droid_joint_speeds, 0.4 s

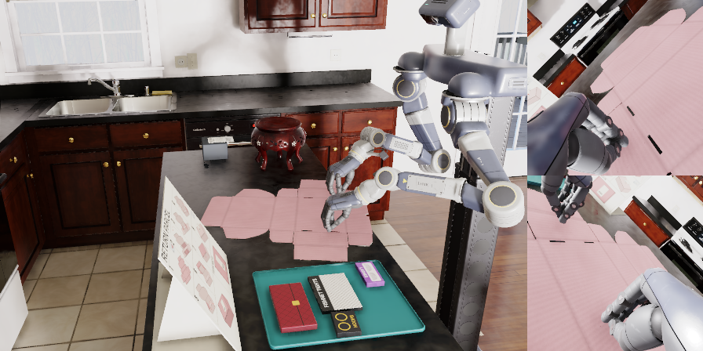R joints 34 -20 -58 123 -11 -64 -8, 374 -18 49, 17 8 -98, 90 39 19, 0, tips 12 45 120, 23 46 124, 4 52 126, -12 51 122, -27 53 109. L joints 86 57 -115 118 26 -41 30, 442 193 44, 22 -7 -97, -91 35 -23, 0, tips 12 -46 121, 23 -47 125, 3 -53 127, -12 -51 122, -27 -53 110. Torso joints 676. Base. Camera 758 1514 750, -8 -93 -37, -100 9 -2

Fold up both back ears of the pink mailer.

[0.34, 0.83, 0.11, 0.10, 0.79, -0.78, -0.01, 1.00, 0.000, 0.000, 0.000, 0.000, 0.000, 0.000, -0.001, 0.002, 0.002, 0.000, 0.000, 0.000, 0.000, 0.000, 0.000, -0.55, 0.78, 0.21, -0.22, 1.21, 0.30, -0.54, 0.99, 0.000, 0.000, 0.000, 0.000, 0.000, 0.000, 0.000, 0.000, 0.000, 0.000, 0.000, 0.000, 0.000, 0.000, 0.000, 0.001, 0.000, 0.000, 0.000]
